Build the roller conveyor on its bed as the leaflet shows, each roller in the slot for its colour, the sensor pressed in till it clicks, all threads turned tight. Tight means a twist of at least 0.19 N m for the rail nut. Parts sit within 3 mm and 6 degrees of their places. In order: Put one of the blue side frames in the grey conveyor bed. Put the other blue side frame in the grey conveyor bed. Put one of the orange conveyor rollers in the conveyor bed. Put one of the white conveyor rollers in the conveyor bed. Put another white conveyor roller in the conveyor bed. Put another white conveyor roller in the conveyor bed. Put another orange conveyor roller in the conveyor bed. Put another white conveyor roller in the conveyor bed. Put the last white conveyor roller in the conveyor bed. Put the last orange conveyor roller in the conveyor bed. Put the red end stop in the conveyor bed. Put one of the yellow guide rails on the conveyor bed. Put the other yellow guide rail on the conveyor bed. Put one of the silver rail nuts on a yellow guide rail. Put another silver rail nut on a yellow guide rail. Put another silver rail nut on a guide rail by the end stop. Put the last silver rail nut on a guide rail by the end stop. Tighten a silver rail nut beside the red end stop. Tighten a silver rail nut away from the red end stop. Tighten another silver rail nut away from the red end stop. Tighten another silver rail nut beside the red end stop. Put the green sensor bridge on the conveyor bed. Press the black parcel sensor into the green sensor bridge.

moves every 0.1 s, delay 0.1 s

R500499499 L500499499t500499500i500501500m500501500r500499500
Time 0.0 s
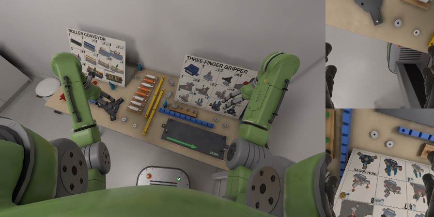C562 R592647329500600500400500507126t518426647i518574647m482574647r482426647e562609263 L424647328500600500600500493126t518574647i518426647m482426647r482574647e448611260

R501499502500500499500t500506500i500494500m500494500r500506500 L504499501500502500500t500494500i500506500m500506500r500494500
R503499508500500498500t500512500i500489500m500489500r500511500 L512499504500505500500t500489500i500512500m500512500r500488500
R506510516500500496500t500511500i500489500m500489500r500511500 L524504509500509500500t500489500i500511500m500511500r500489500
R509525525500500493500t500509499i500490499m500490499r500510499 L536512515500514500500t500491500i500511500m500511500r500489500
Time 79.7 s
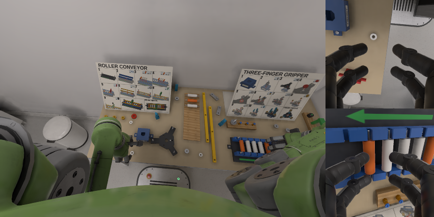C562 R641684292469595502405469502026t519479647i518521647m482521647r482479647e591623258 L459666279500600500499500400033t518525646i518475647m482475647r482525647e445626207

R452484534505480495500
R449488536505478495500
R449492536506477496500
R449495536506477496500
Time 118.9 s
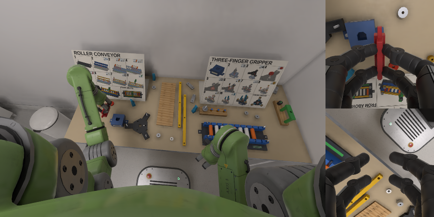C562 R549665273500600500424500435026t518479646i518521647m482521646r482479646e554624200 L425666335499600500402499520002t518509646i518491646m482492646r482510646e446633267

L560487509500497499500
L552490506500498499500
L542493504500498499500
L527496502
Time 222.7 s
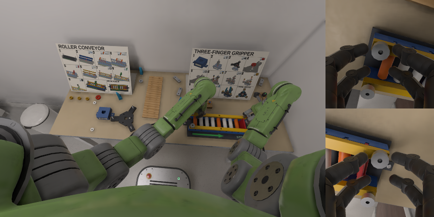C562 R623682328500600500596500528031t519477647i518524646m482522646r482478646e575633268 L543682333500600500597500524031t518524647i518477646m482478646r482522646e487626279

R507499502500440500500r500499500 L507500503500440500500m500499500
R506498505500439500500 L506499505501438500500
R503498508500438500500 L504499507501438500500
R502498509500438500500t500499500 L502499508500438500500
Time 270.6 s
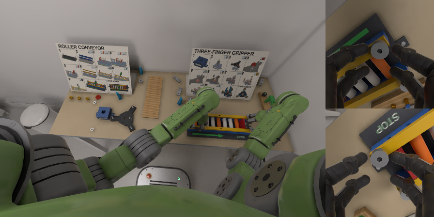C562 R623682315499600499415500552031t519476646i518523646m482523646r482477646e571632260 L543682320500600500417500556030t518523646i518477646m482477647r482523647e484617271

R490499500501439500500 L490499500500441500500
R490499498500439500500 L490499498500441500500
R490499496500438499500 L490500497500440500500
R491499494500438500500 L492499495500440500500
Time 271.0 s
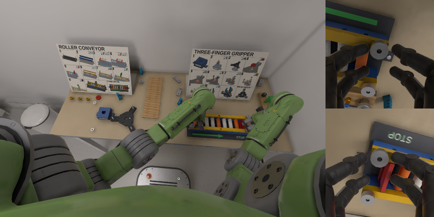C562 R619683316500600500406500467031t519476646i518523646m482523646r482477646e569630259 L540683321500600500403500474030t518523646i518477646m482477647r482523647e481616271

R493499492500439500500 L493499493500441500500
R495499491500439500500 L494499492500441500500
R497499490500439500500 L495500491500441500500
R498499490500439500500 L497499490500440500500
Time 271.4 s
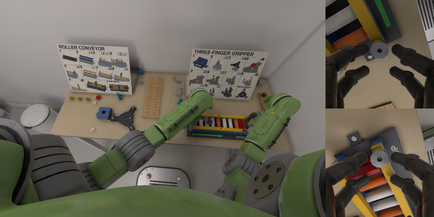C562 R617683313500600500466500406031t519476646i518523646m482523646r482477646e566628256 L537683319500600499457499410030t518523646i518477646m482477647r482523647e479613268

R500499490500438500500 L500499490500440500500
R502499490500438500500 L502499490500440500500
R505499491500439500500e499497498 L503500491500441500500e501497497
R504500493500448500500 L504499493500441500500e501503498
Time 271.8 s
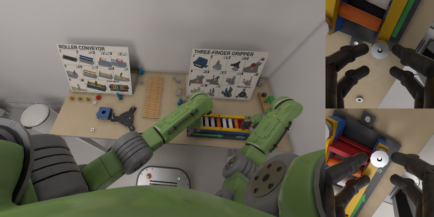C562 R617683310500600500542500409031t519476646i518523646m482523646r482477646e564625253 L537683315500600500531499405030t518523646i518477646m482477647r482523647e478610266

R503499497500470500500e501500500 L506499494500441500500e503501499
L506499495500449500500
R499499499 L503500497500471500500
hold
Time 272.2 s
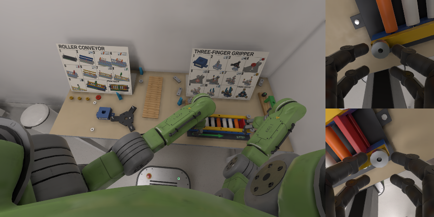C562 R619682308500600500586500448031t519476646i518523646m482523646r482477646e565625253 L539683313500600500591500460030t518523646i518477646m482477647r482523647e479609266

L499499499
hold
Rt499503500i500496500m500496500r500504500 Lt500496500i500503500m500504500r500496500
Rt499509500i500490500m500490500r500509500 Lt500490500i500509500m500510500r500490500
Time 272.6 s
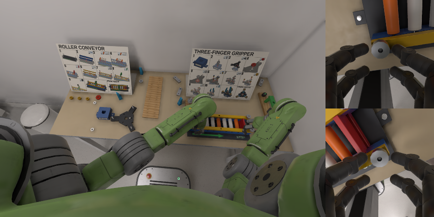C562 R619682308500600500586500448031t519476646i518523646m482523646r482477646e565625253 L540683312500600500597500475030t518523646i518477646m482477647r482523647e479609266

Rt500501500i500497499m500497499r500503499 Lt500495499i500506499m500507498r500493498
Rt500509497i500485495m500485495r500515495 Lt500487495i500519493m500519492r500481492
Rt500519492i500473487m500474487r500526487 Lt500478489i500531484m500529484r500471484
Rt500526487i500463479m500466480r500534480 Lt500474486i500536479m500530482r500470482
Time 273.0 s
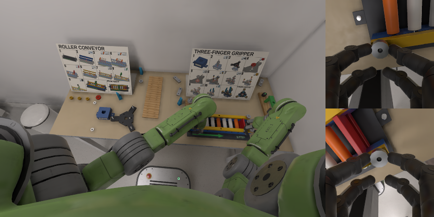C562 R619683308500600500585500448019t518482646i518517646m482511644r482489643e564625253 L540683312500600500597500474018t518517646i518483646m482493642r482507642e479609266

R498499500501509500500m500476485r500524485 L498499500501509500500t500475487i500535480m500522487r500478487
R495499503501532500500t500526487i500462478m500476485r500524485 L495499502501531500500t500473486i500536479m500524486r500476486
R494498505500552500500r500524486 L492499503500550500500
R494498507500560500500 L492499505500558500500t500474487
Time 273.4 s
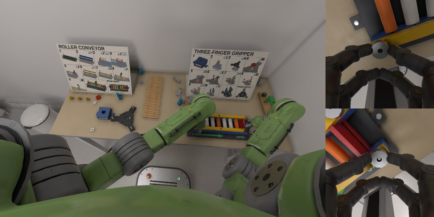C562 R618683309500600500574500433017t518483645i518516645m482505641r482495641e564626253 L539683313500600500590500457017t518516645i518484645m482495641r482505641e478610266

R496499509500561500500 L493499507500559500500
R498498509500562500500 L495499508500559500500
R500498509500562500500 L497499508500560500500
R502499508500562499500 L499499508500560500500
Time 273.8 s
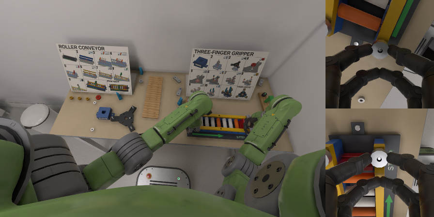C562 R616683313500600500485500401017t518483645i518516646m482505641r482495641e565629255 L536683316500600500517500402016t518516645i518484645m482495641r482505641e477612267

R504498507500562499500e506497507 L501499508500560500500e504511506
R506499506500561500500e507496507 L503499507500560500500e505510506
R507499504501561500500 L505498506500560499500
R508498502500561500500 L506499505500559499500
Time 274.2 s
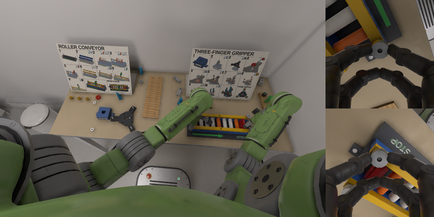C562 R619682316500600500414500450016t518484645i518516646m482505641r482495641e568628258 L538682320500600500436499423016t518516645i518483645m482495641r482505641e479615269

R509498500500562500500 L507499503500559500500
R508499498500562499500 L508498501501560500500
R508498496500561499500 L508499499500560500500
R507498494500561500500 L507499497500560500500
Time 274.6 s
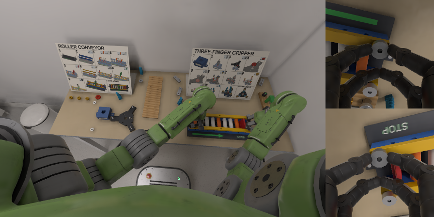C562 R622682316500600500407500535017t518484645i518516646m482505641r482495641e570630259 L541682321500600500400500498016t518516645i518483645m482495641r482505641e482617271

R506499493500562500500 L507499495500559500500
R504499491500562500500 L506498494500559500500
R502498490500562500500 L505499492500560500500
R500498490500561500500 L503499491500560500500
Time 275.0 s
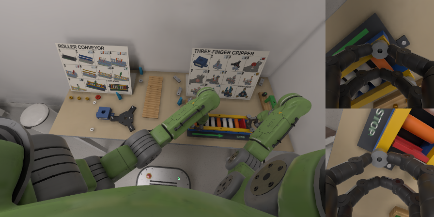C562 R625682313500600500469500595017t518484645i518516646m482505641r482495641e571633259 L544682320499600500433500574016t518516645i518483645m482495641r482505641e484619271

R498498490500561500500 L501499490500560500500
R496499490500561500500 L499499490500560500500
R494499491500562500500 L497499490500559500500
R493498492499562500500 L495499490500559500500
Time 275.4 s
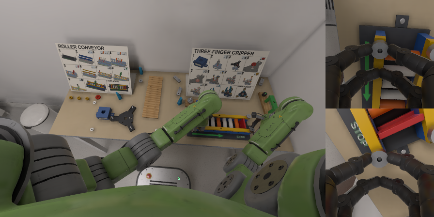C562 R624682309500600501554500584017t518484645i518516646m482505641r482495641e570636257 L545682316500600500513500599016t518516645i518484645m482495641r482505641e483622269

R491498494500561500500e499502499 L494499491500559500500e496512496
R490499496500561500500 L492499493500560500500
R491499497500552500500 L491499494500560500500
R494498499500530500500 L490499496500560500500
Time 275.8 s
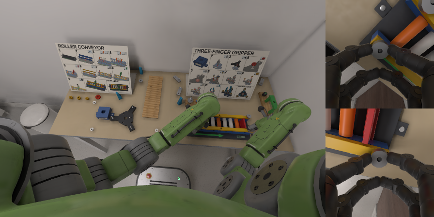C562 R622682307500600500597500523017t518484645i518516646m482505641r482495641e568638255 L544682313500600500577500564016t518516646i518484645m482495641r482505641e481626267

R498499499500510500500 L491499498500550501500
R499499499 L494499499500528500500
L497499499500509500500
hold
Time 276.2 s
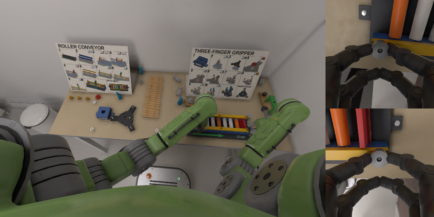C562 R621682307500600500600500496016t518484645i518516646m482505641r482495641e567639255 L541682312501600500600499500016t518516646i518484645m482495641r482505641e479629266

hold
Rt500516493i499476489m500485492r500515492 Lt500484493i500524489m500515492r500485492
Rt500503499i500495499m500497499r500503499 Lt500497499i500505499m500503499r500497499
Rt500499500i500501500m500501500r500499500 Lt500501500i500499500m500499500r500501500
Rt500499500i500501500r500499500 Lt500501500i500499500m500499500r500501500
Rt500499500i500501500m500501500r500499500 Lt500501500i500498500m500499500r500501500
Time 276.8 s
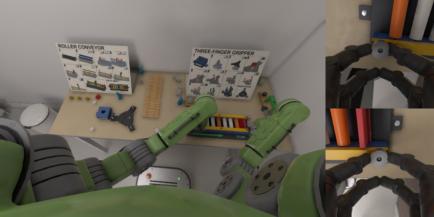C562 R621682307500600500600500496020t518482646i518518646m482507642r482494642e567639255 L541682312500600500600500500020t518518646i518482646m482494642r482507642e480629266

Rt500498500i500502500m500502500r500498500 Lt500501500i500498500m500498500r500502500
Rt500496500i500503500m500503500r500497500 Lt500504500i500495500m500491502r500509502
Lt500505500m500488503r500512503
Rt500499500i500503500m500509502r500491502 Lt500503500m500488503r500511503
Rm500510503r500489503 Lm500492502r500508502
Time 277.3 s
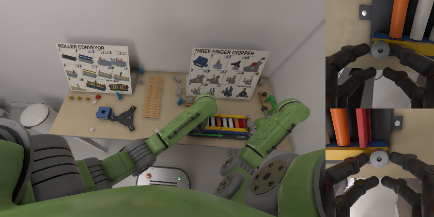C562 R621682307500600500600500496026t518478646i518521646m482509642r482491642e567639255 L541682312500600500600500501027t518522646i518479646m482488643r482512643e480629266

R500498500500491500500t500500501m500510503r500490503 L500499500500491500500m500495501
R504498500500469500500i500501500m500507502r500493502 L504499500500469500500i500500501r500503501
R507499501500450500500t500499500 L507499501500450500500
R507500502500442500500m500503501r500497501 L508499503500442500500
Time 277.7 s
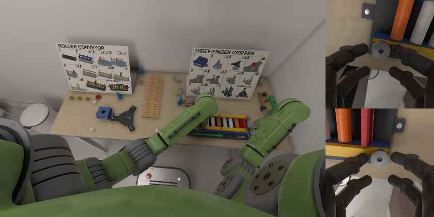C562 R622681308500600500599500515030t518477647i518523646m482521645r482479646e568638256 L542682312500600500598500520031t518524646i518476646m482478646r482522646e480628267

R506499504501440500500 L507499505500440500500
R505499506501439500500 L505499506501440500500
R504499507500440500500 L503499507501440500500
R502499508500440500500 L501499508500440500500
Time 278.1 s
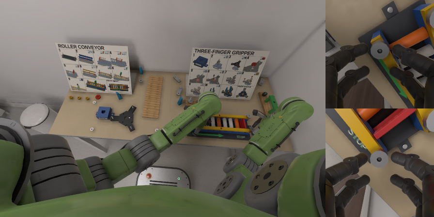C562 R624682309499600500553500585031t518477646i518523646m482523646r482477646e570636257 L545682315500600500550500587031t518524646i518477647m482477646r482523647e483624268

R500498508500440500500 L499499508500440499500
R497498508501440499500 L497499508501440500500
R496499508501441499500 L495499507500441500500e501496504
R494499507500441500500 L494498507500441500500
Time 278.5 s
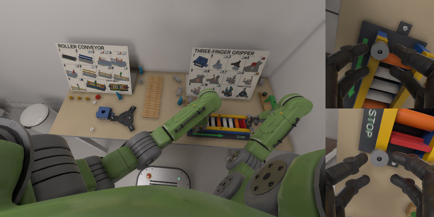C562 R625682313500600500469500595031t518477646i518523646m482523646r482477646e571633259 L545682318499600500466500594031t518524646i518477647m482477646r482523647e484620270

R493498505500440500500 L493499505500440500500
R491499504500440500500 L492500504500440500500
R490499502500440500500 L490499502501440500500
R490499500500440500500 L489499500501440500500
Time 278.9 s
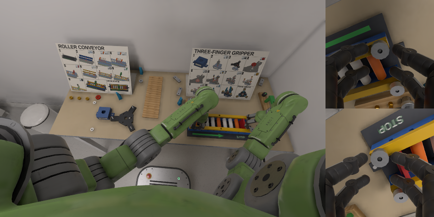C562 R622682316500600500408500539031t518477646i518523646m482523646r482477646e570631260 L542682321500600499406500535031t518524646i518477647m482477646r482523647e483619271

R490499498501440500500 L490499498500440500500
R490499497501440500500 L491500496500440500500
R491499495500440500500 L492500494500440500500
R493499493500440500500 L492499493500440500500
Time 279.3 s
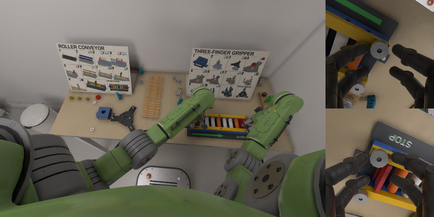C562 R619682316500600500411500454031t518477646i518523646m482523646r482477646e568629258 L539682321500600500413499451031t518524646i518477647m482477646r482523647e481616270

R494499492500441500500e497498496 L494499492500441500500e494497494
R496499491500441500500 L496499491500441500500
R497499490500440500500 L498499490500440500500
R499499490501440500500 L500499490500440500500
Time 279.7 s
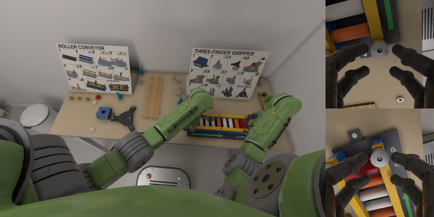C562 R617682313500600500477500403031t518477646i518523646m482523646r482477646e566628256 L537682318500600499480499402031t518524646i518477647m482477646r482523647e478614268

R500499492501449500500 L500500492501449500500
R501499495500471500500 L500500495501471500500
Re499491499
R499499499
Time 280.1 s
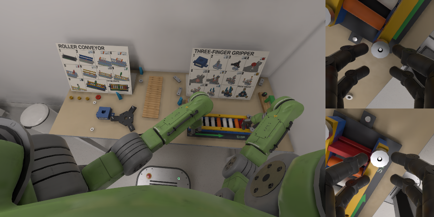C562 R617682310500600500543500410031t518477646i518523646m482523646r482477646e565626254 L537682315500600500547500412031t518524646i518477647m482477646r482523647e477611266

hold
R499499499500500499500
hold
hold
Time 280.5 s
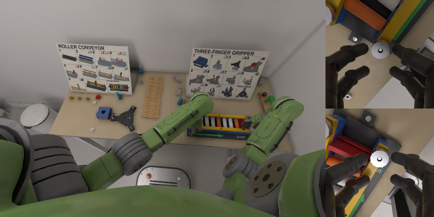C562 R617682310500600500544500410031t518477646i518523646m482523646r482477646e564625253 L537682315500600500547500412031t518524646i518477647m482477646r482523647e477611266

Rt500504500i500496500m500496500r500504500 Lt500496500i500505499m500503500r500496500
Rt500509500i500490500m500491500r500510500 Lt500491500i500506499m500509500r500490500
Rt500502499i500496499m500497499r500504499 Lt500490501i500505500m500510501r500495500
Rt500509497i500486495m500486495r500514495 Lt500501500i500504500m500504500r500495500
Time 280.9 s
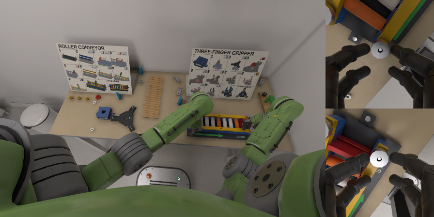C562 R617682310500600500544500410023t518481646i518520647m482520646r482480647e564625253 L537682315500600500547500412024t518520646i518480646m482480646r482519647e477611266

Rt500519491i500472486m500474487r500526487 Lt500496499i500503499m500502499r500496499
Rt500526487i500464479m500467481r500532481 Lt500485493i500519492m500516492r500481492
Ri500465480m500478487r500522486 Lt500475488i500531484m500529484r500470483
Rt500527487i500463479m500477487r500523486 Lt500470484i500538478m500532480r500468479
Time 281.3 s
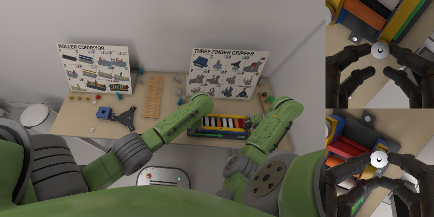C562 R617682310500600500544500410019t518482645i518517645m482505641r482495641e564625253 L537682315500600500547500412020t518518647i518482646m482489644r482510645e477611266

R498498500500508500500t500522490i500469484m500482491r500518491 L498499501500508500500t500471485i500537479m500526484r500474483
R497498503500530500500t500516494i500477490m500490496r500510496 L497498504500529500500
R497498506500548500500t500519493i500473488m500487494r500514494 L497498507500548500500i500537479
R498498508500556500500t501521491i500470485m500483491r500518490 L499499508500557499500
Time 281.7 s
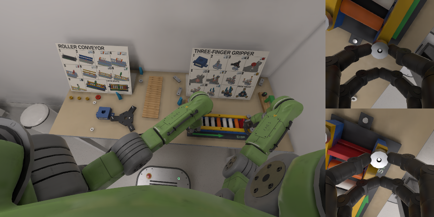C562 R617682311500600500528500404018t518483645i518517645m482505642r482495642e564625254 L536682315500600500531500405017t518516646i518483646m482495642r482505642e477612266

R500499508500557500500t501524488i500466482m500479488r500521487e504502507 L501499508500558499500
R503499508500557499500t500526487i500463479m500476485r500524485 L503499508500558500500
R504499506500557499500 L504499507500558500500
R506498505500557499500t500526487 L506498505500558500500
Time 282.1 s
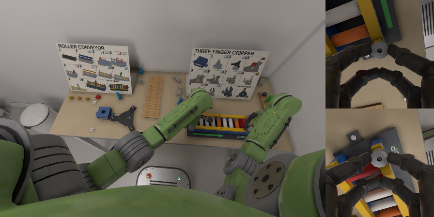C562 R617682314500600499449499414017t518483646i518516646m482505642r482495642e567626256 L537682319500600500451500413017t518516646i518483646m482495642r482505642e479614268

R507498504501557500500 L507499504500557500500
R507498502501557500500 L507499502500558499500
R507499500500557500500 L508498500500558499500
R508499499500557500500 L508499498500557500500
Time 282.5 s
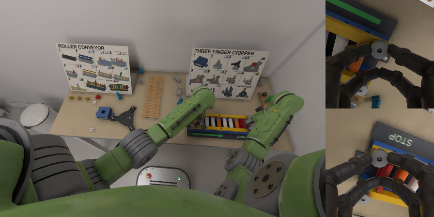C562 R620682316500600500402500479017t518484646i518517646m482505642r482495642e569629259 L540682321500600499403500478017t518516646i518483646m482495642r482505642e482616271

R507498497500557500500 L508499496500557500500t500474486r500475484
R507498495500557500500 L507499494500558500500
R506499494500557500500 L506498493500558499500
R504498493500557500500e502502501 L504498491500558499500e502511498
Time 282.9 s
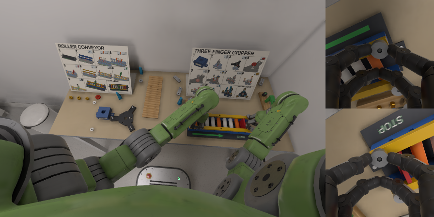C562 R623682315499600500418500557017t518484646i518517646m482505642r482495642e571631260 L543682320499600500418500557017t519516646i518483646m482495642r482505642e484618271

R503498493500548500500 L502499491500558500500
R501499495500527500500 L501499490500557500500
L500498491500549500500
L498499494500528500500
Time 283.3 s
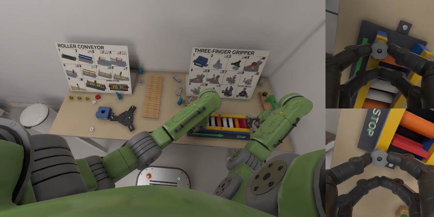C562 R625681313499600500467499594017t518484646i518516646m482505642r482495642e571632259 L545681318500600500477500597016t519516646i518483646m482495642r482505642e484621270

hold
hold
R499498497500513500500 L498499497500512500500
R499498495500526500500 L497499495500525500500
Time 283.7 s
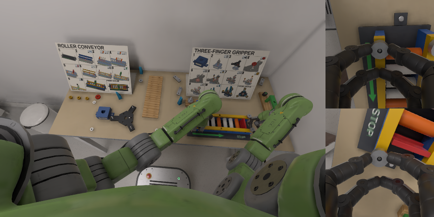C562 R625681313499600500469500595017t518484646i518516646m482505642r482495642e571632259 L545682316500600500512500599016t519516646i518483646m482495642r482505642e484622269

R499499494500531500500 L497498494500531500500
R499498495500529500500 L496499494500529500500
R499498497500519500500 L497499496500518500500
R499498498 L498499498500507500500
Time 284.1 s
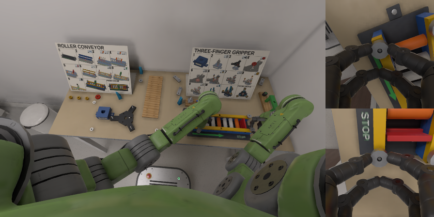C562 R625681311499600500508500600016t518484646i518516646m482505642r482495642e571633258 L545682314500600500549500587016t519516646i518484646m482495642r482505642e483624268

hold
hold
hold
hold
hold
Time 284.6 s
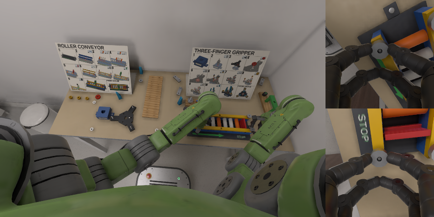C562 R625681311499600500514500599016t518484646i518516646m482505642r482495642e571634258 L545682314500600500554500584016t519516646i518484646m482495642r482505642e482624268

hold
R499498499500501500500
hold
Li501536479
Li501536479
R498498498500507500500 L498498498501507500500i501536479
R498498496500519500500 L496498496501519500500i502536479
R497498495500528500500 L495499496500528500500i502536479
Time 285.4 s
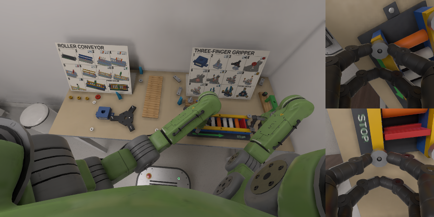C562 R625681311499600500517500598016t518484646i518516646m482505642r482495642e571634258 L544682314500600500556500583016t519516646i518484646m482495642r482505642e482624268

R497498495500532500500 L495499496500532500500i502536479
R497498496500525500500 L496498496500525500500i502536479
R498498497500513500500 L497499497500513500500i502536479
Li502536479
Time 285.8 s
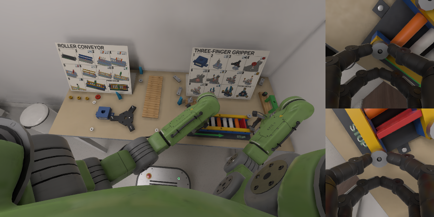C562 R624681309499600500551500586016t517484646i518516646m482505642r482495642e570635257 L543682313500600500582500557016t520516646i518484646m482495642r482505642e481626267

R499498499 Li502536479
Li502536479
R498498498500510500500i499464479 L497499498500510500500i502536479
R496498496500528500500i499464479 L495499497500527500500i502536479
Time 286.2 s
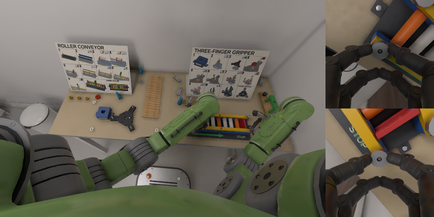C562 R624681309499600500557500582016t517484646i518516646m482505642r482495642e570635257 L543682313500600500586500551016t520516646i518484646m482495642r482505642e481626267

R496498496500531500500i499464479 L494499497501530500500i503536479
R497498497500518500500i499464479 L496499498501518500500i503536479
Ri498464479 Lt498473486i503536479
Rt502526486i498464479 Li503536479
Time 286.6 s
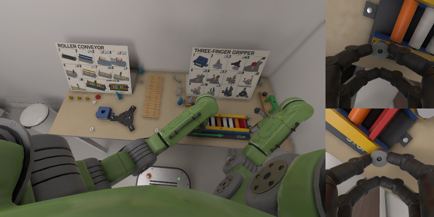C562 R623681308499600500579501561017t517484646i518516646m482505642r482495642e569636256 L542682312500600500598500522016t520516646i518483646m482495642r482505642e480628266

Ri498464479 Li503536479
Rt501514495i499480492m500488494r500513494 Lt499486494i502520491m500514493r500486493
Rt499500500i500499500m500499500r500501500 Lt501500500i500501500m500501500r500499500
Rt500499500i500501500m500501500r500499500 Lt500501500i500499500m500499500r500501500
Rt500499500i500501500m500501500r500499500 Lt500501500i500499500m500499500r500501500
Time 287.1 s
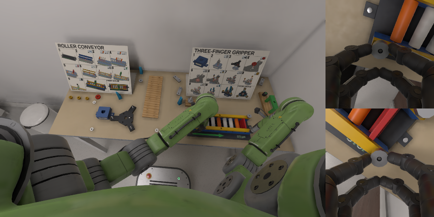C562 R624681308499600500579501561020t516482646i518518646m482506642r482494643e569636256 L542681312500600500597500522019t521518647i518482646m482494643r482506643e480628266

Rt501499499i500501499m500501499r500499499 L499499499t499501499i500499499m500499499r500501499
Rt500498499i500501499m500502499r500498499 Lt500502500i500498500m500498500r500502500
Rt501493500i500506500m500511502r500489502 Lt499505500i500494501m500490502r500510502
Rm500513504r500486504 Lt499505500m500488503r500513503
Rt501497501i500504501m500512504r500488504 Lt499502500i500497500m500489503r500512503
Rm500508502r500492502 Lt499500500m500493502r500508502
